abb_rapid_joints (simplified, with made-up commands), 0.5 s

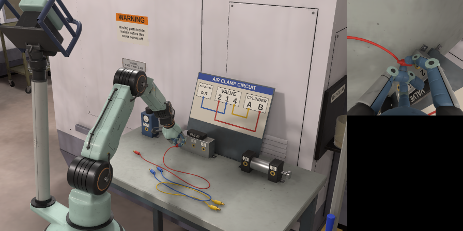R joints -13 34 93 -19 21 29, 618 120 52, 43 0 -90, 90 -1 43, 19, tips 0 29 101, 12 1 142, -12 1 142. Torso joints 278. Base. Camera -734 -939 958, 72 57 -40, 62 -78 -1
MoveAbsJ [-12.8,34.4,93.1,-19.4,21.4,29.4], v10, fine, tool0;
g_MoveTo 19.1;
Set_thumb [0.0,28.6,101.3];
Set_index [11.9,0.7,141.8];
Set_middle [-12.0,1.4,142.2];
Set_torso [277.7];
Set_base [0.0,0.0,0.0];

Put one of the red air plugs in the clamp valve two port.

MoveAbsJ [-12.1,36.1,89.2,-17.0,23.2,26.4], v40, fine, tool0;
g_MoveTo 4.1;
Set_thumb [0.0,28.5,101.3];
Set_index [-7.3,-1.3,130.0];
Set_middle [8.8,-1.6,129.6];
Set_base [-0.2,-0.2,0.0];
